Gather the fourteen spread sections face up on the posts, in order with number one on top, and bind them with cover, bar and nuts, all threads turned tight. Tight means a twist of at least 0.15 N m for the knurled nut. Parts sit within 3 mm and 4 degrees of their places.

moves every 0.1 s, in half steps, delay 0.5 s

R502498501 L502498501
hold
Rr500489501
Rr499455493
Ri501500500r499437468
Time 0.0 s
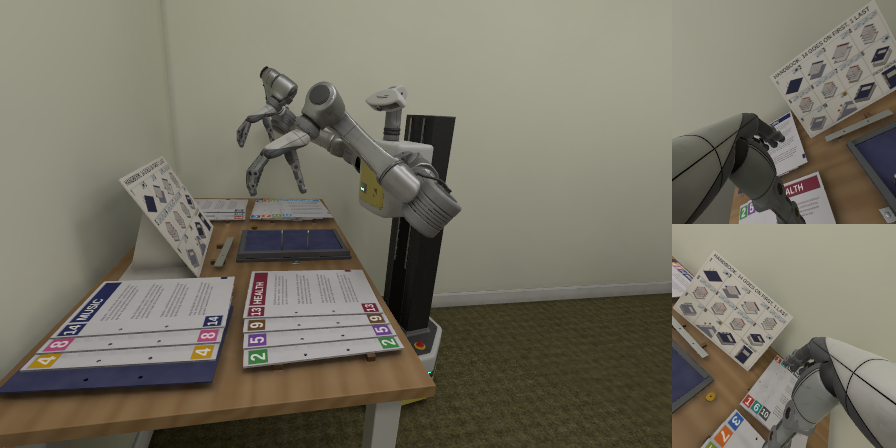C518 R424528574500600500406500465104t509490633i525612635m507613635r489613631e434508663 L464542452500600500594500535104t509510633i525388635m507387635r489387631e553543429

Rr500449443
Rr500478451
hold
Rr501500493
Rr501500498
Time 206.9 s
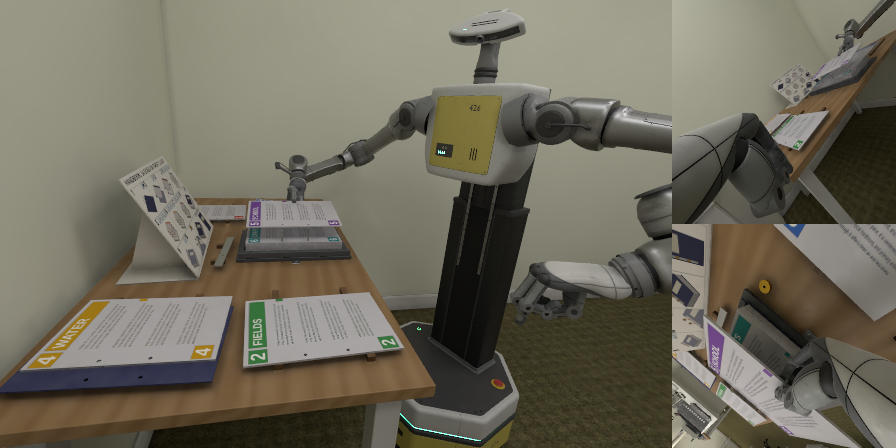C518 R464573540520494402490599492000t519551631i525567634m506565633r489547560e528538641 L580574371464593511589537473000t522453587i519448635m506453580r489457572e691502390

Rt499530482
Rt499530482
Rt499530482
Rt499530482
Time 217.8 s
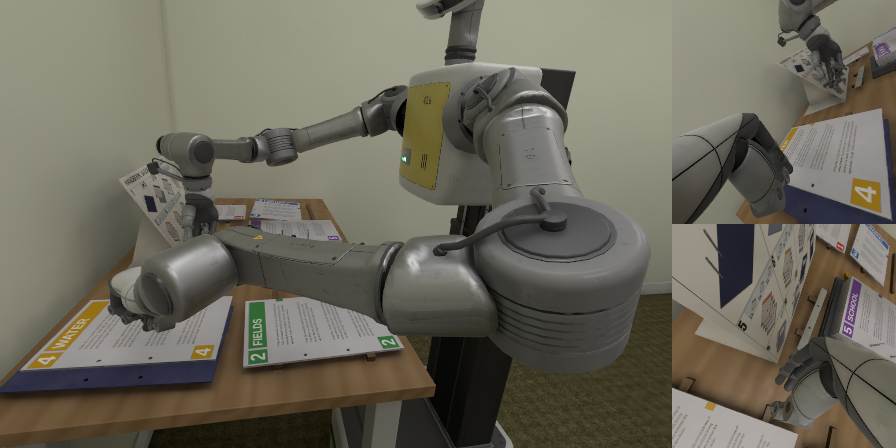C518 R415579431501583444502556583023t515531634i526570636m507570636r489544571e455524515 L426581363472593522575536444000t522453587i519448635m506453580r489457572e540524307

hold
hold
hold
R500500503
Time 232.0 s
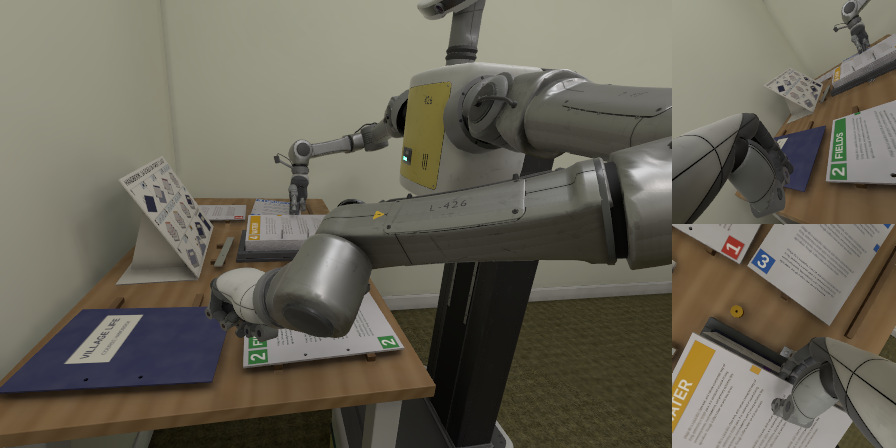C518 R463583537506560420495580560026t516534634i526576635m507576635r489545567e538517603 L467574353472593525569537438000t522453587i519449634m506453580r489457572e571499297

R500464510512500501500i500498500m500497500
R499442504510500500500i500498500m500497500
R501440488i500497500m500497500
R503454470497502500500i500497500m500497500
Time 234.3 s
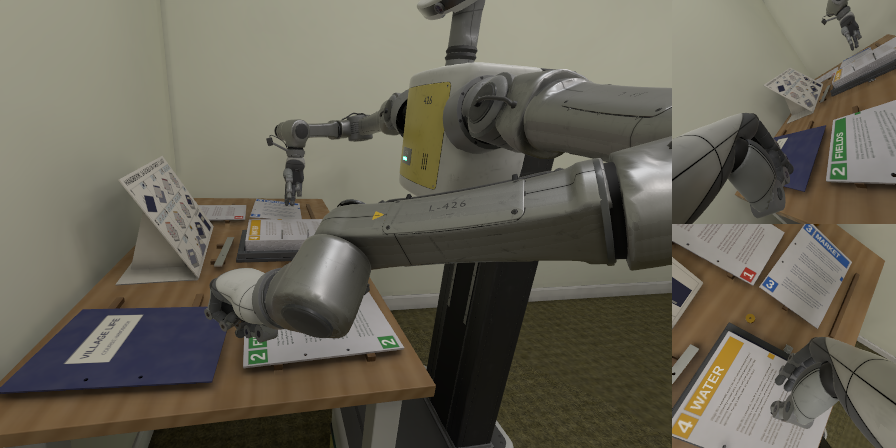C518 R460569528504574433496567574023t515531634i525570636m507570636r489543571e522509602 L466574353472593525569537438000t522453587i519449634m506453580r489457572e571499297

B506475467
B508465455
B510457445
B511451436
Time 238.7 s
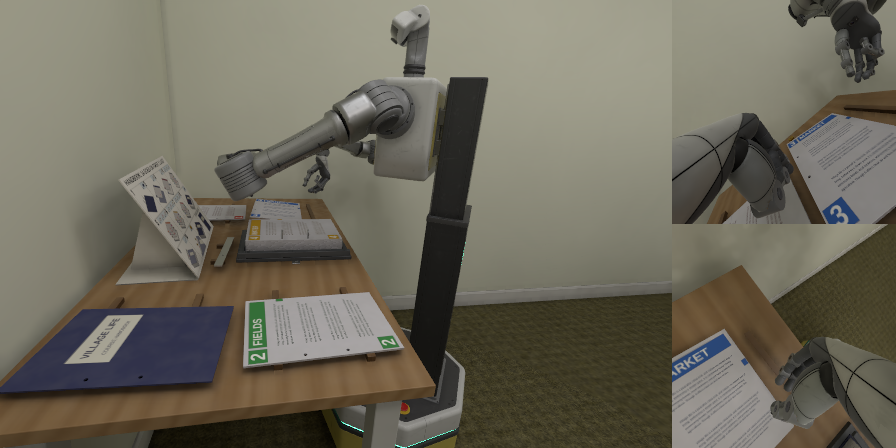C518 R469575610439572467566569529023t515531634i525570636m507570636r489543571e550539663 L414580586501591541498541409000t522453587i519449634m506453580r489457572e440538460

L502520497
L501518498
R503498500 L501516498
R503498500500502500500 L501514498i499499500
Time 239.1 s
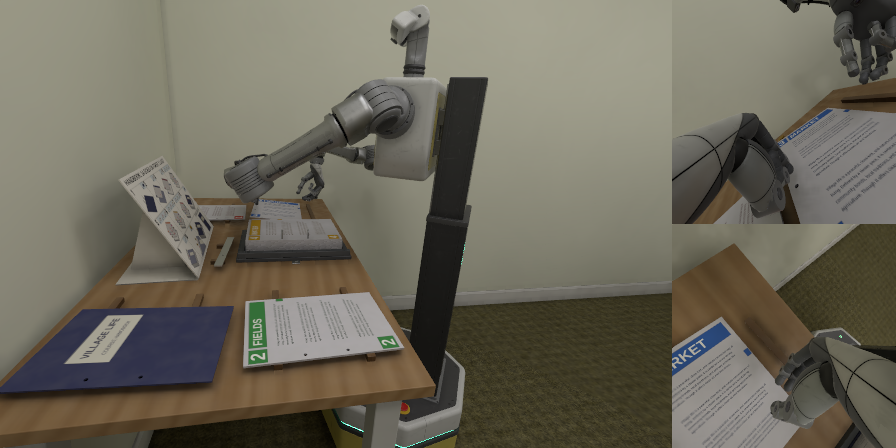C518 R464582606436571470567570524023t515531634i525570636m507570636r489543571e546545659 L415591597503591541495541409000t522453587i519449634m506453580r489457572e442542473

R501498498 L502514497
L502508497
Li499498501
L501506498i499497501
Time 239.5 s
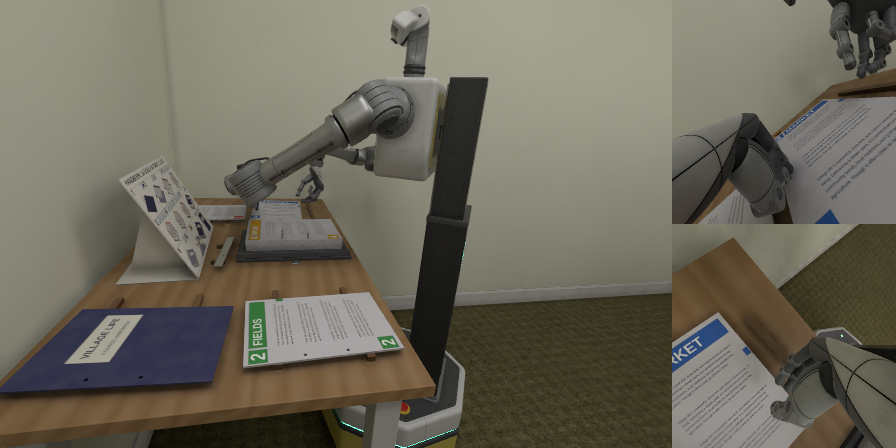C518 R464585606436571470567570524023t515531634i525570636m507570636r489543571e546545658 L415598597502591541496541409000t522453587i519449634m506453580r489457572e444545474

Li499498501
hold
hold
hold
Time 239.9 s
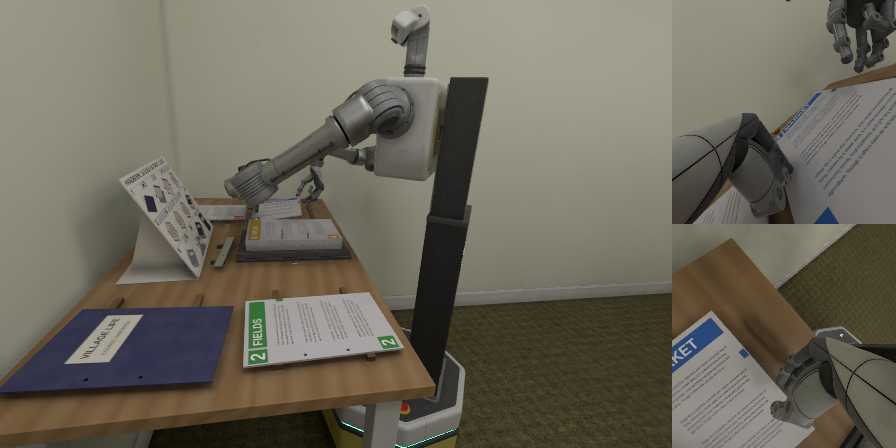C518 R464585606436571470567570523023t515531634i525570636m507570636r489543571e546545658 L415600597502591541496542409000t522453587i519449634m506453580r489457572e444546474

R503516500
R504534501
R504542501
R500538500
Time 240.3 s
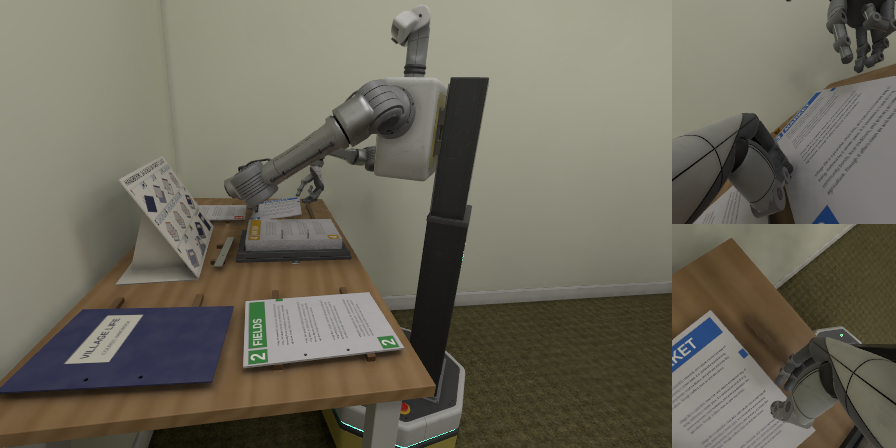C518 R464585606436571470567570523023t515531634i525570636m507570636r489543571e546545658 L415600597502591542496542409000t522453587i518448635m506453580r489457572e444546474

R490526497
R478514496
R472506493
R471502495t500502500i500498500m500498500
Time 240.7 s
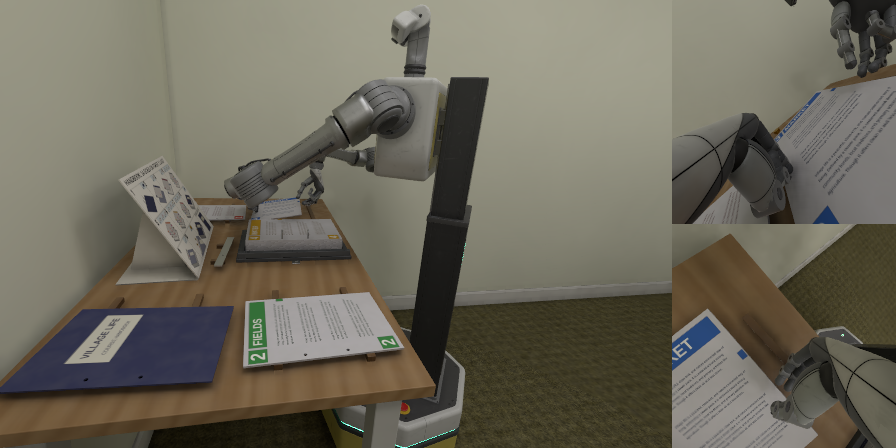C518 R464589606436571470567570523023t515531634i525570636m507570636r489543571e548547658 L415600597502591542496542409000t522453587i519448635m506453580r489457572e444546474

R478496496499500504500t501505500i500494500m500495500
R487488497495500509500t501505500m500494500
R493480499493502512500t501505500i500494500m500494500
R497478500492502517500t501505500i500498499m500494500
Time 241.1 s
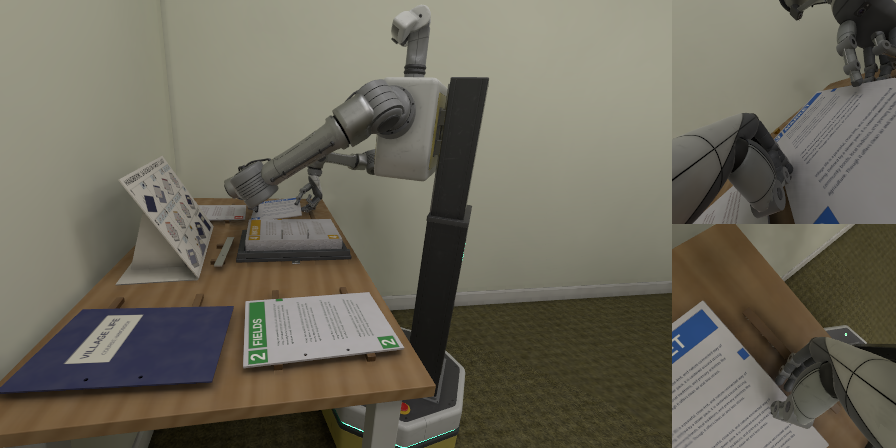C518 R462595606436571470567570523023t515531634i525570636m507570636r489543571e547549656 L415600597502591542496542409000t522453587i519448634m506453580r489457572e444545474

R500484500492502517500t501505500m500494499e532512502
R500488500492500517500t501505500m500499499 L504506498
R502490501492500517500t501504500 L504500498
R502490501494502518500t501504500 L503490500e493490502
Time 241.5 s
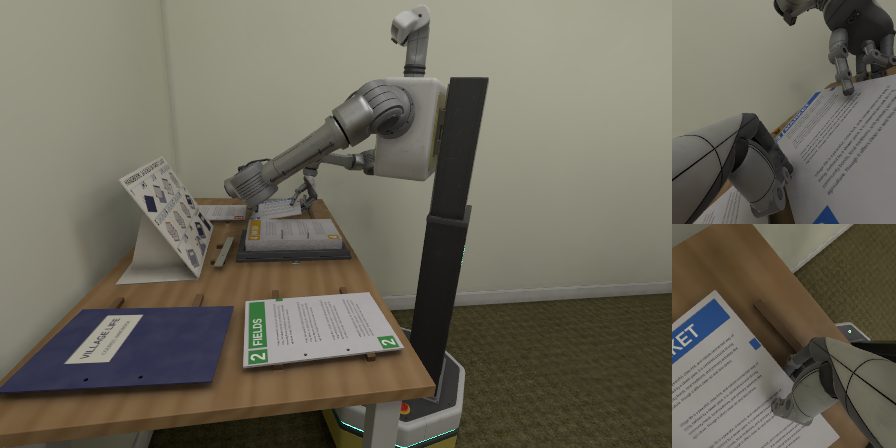C518 R457594605434569469565573522015t516535634i526567636m507566636r489543571e545549655 L415600597502591542496542409000t522453587i519448634m506453580r489457572e444546474

R502490501494502518500t500503499i499499500m500496499 L503482500e492486501
R503490500492502517500t501515494i498492498m499490496r500500498 L502474497i500499500
R504490498492502517500t503528485i498485494m499483491r500500497 L503466492i500499500
R501490498492502517500t505537478i497481492m498479488r500500497 L501456486i500499500
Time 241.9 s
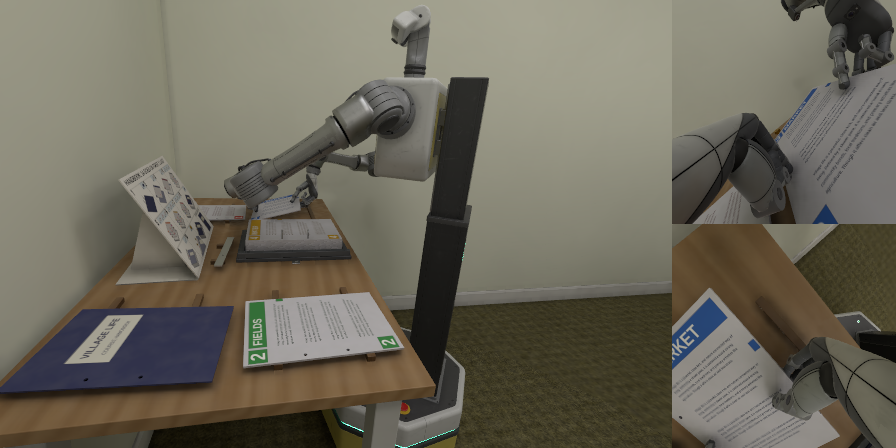C518 R456591605426558466556581517007t517541634i526565635m507563636r489543571e551551656 L415600597502591542496542409000t522453587i518448635m506453580r489457572e444545474

R501492498492502517500t504535479i497483492r500500497 L498442470500498500500
R503492500492502517500t504535479i497483492m497479488r500500497 L495432451i500498501
R503490500491502518500t504535479r500500497 L494440429500496500500
R501492498491502518500t504535479m498480489r500501497 L490454411500496500500
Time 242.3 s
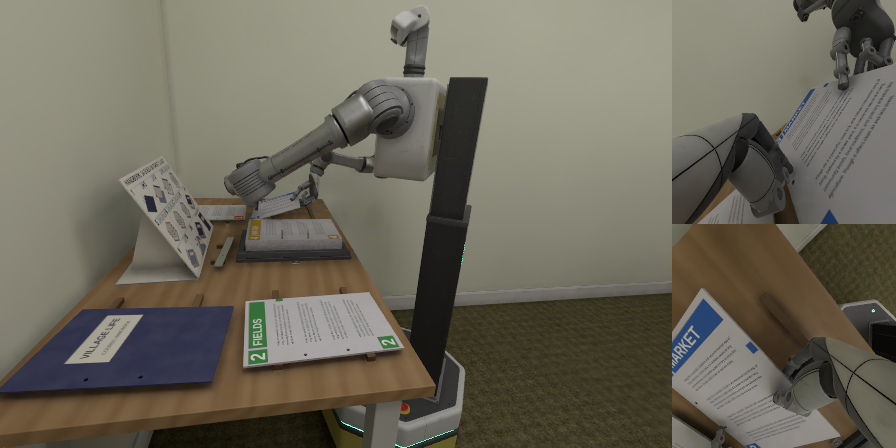C518 R455589605419547464546588512000t518546634i525563635m507562636r489543571e559553656 L415597597502591541496541409000t522453587i519449634m506453580r489457572e443543473

R501488498492502517500t504535479r500501497 L489466403498496499500
R501480498493500515500t504535479r500501497 L489472400498494499500
R504460495496492512500t504535479 L492480397500494497500
R506440492498484509500t504536479r500501498 L492482397501496498500
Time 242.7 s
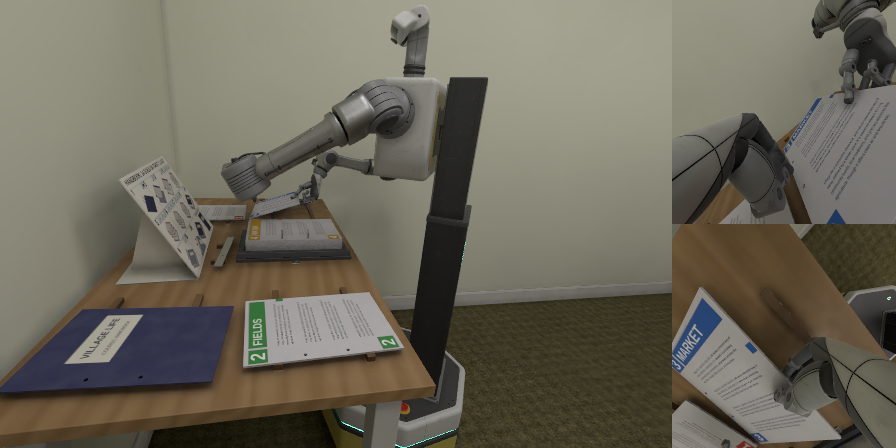C518 R455586606413534463535594506000t518548633i525562634m507561635r489543566e566555655 L414585590501591541497541409000t522453587i519451634m506453580r489457572e441539465

R509438489502476507500t504536479 L492484397500496500500
R509450485504468505500t505536479r500502499 L494488397498494499500
R509464482502464504500t505536479 L496490395498494499500
R508474481501462506500t505536479 L496492395498494499500e531454428
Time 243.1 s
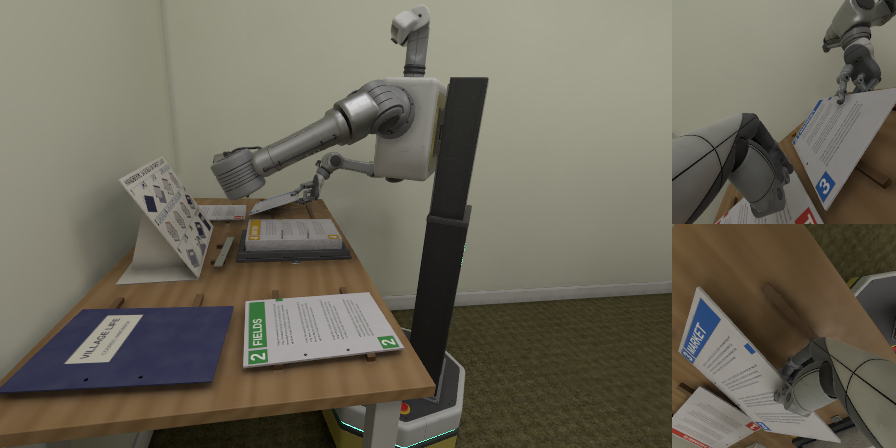C518 R455583605410521462523597500000t518547633i526562634m508560635r489544562e572556654 L411577570499592540501540408000t522453587i519449634m506453580r489457572e442534446

R506480479502462507500t505536479 L496492395498494499500e533452432
R506486477502462507500t505536479 L497494396498494499500e538456435
R505490474501464508500t505536479 L500496396498494499500
R505492471498464509500t505536479 L502498397498494499500
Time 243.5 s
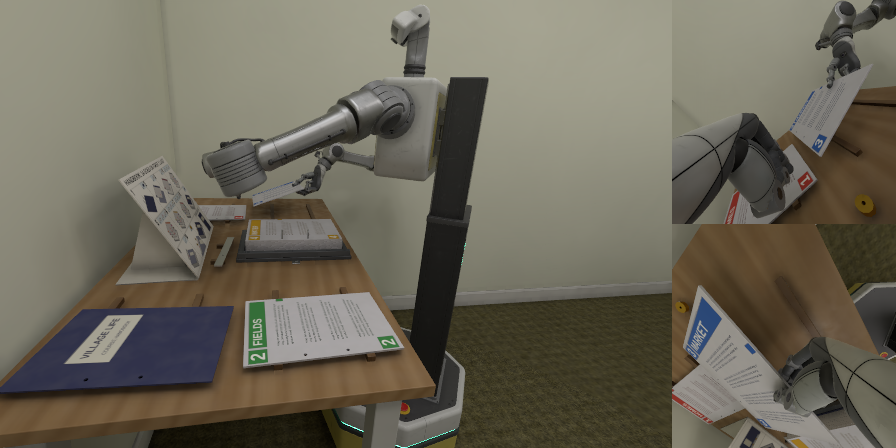C518 R457572603417518448519598504000t518547633i526562634m508560635r489546560e571550659 L409573548497592540505540409000t522453587i519449634m506453580r489457572e447526426

R505494468498464509500t505536479 L502498397498494499500
R502496468498464509500t505536478 L503500396498494499500
R501498466497464508500t505536478m497482490 L504502394498494499500
R504498462497464508500t505536478 L506502395500494500500
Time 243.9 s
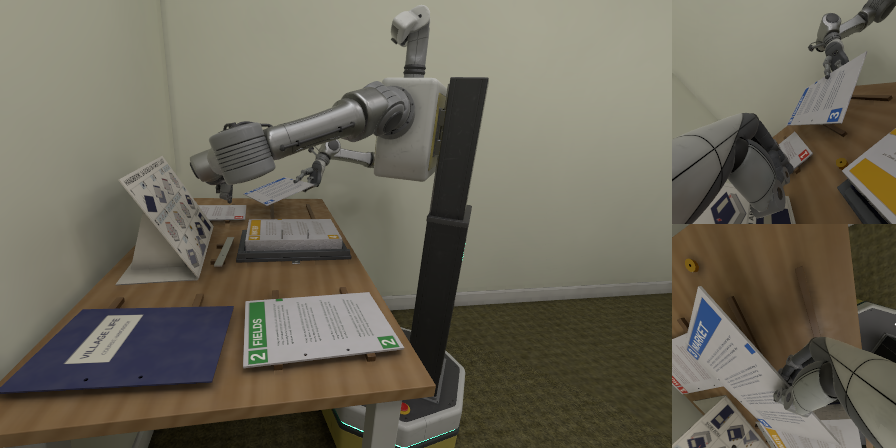C518 R458568598432517429515598509000t518547633i526562634m508560635r489547560e567547661 L408572528496592539509539409000t522453587i519449634m506453580r489457572e456516410

R502498461497464508500t505536478i496482492 L509504398500494500500
R500500457497464508500t505536478 L510506396498492499500e547474468
R500502454494464508500t505536478 L512506397498492499500e544474473
R500502454494464508500t505536478 L513506401498494499500
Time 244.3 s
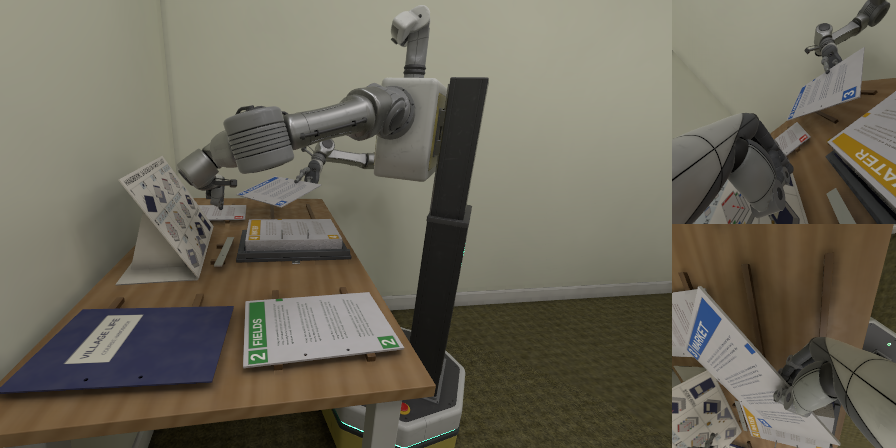C518 R460566590456513411505599512000t518547633i526562634m508560635r489547560e561548660 L408572503494592538514539409000t522453587i519449634m506453580r489457572e467509397

R500502452494464508500t505536478 L513506421498494499500
R501504447492464507500t505536478 L510504442
R500506444492464507500t505536478 L506502467
R500508442494464505500t505536478
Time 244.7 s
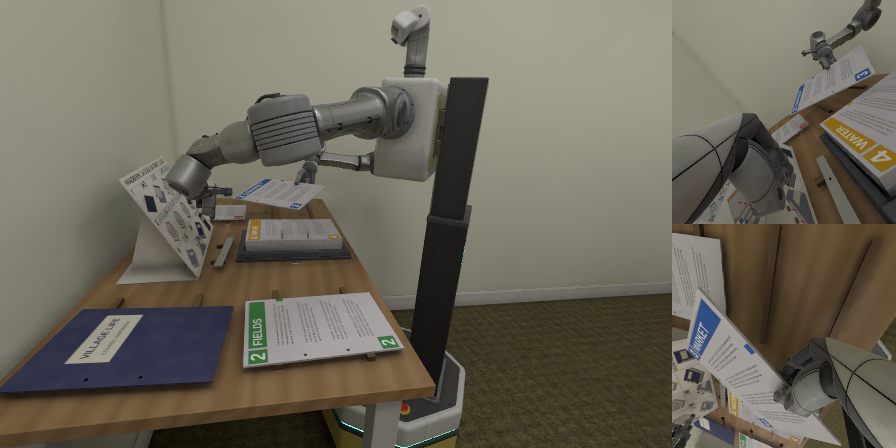C518 R461566581482509402497599510000t518547633i527562634m507560635r489547560e552550657 L409573481492592537519538410000t522453587i519449634m506453580r489457572e479503389

R501512440494466505500t505536478
R503518441494468505500t505536478
R503526451495474504500t505536478
R504532465495482504500t505536478
